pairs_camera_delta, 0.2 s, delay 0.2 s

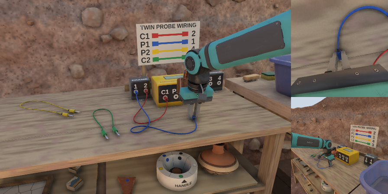R 185 73 754, 1 86 52, -98 11 -16, 12. Camera 355, -5 -94 -35

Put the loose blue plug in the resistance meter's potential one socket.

position x=-6 y=-29 z=-2 rotation rx=+0.0 ry=+0.2 rz=+0.1 grip=-12
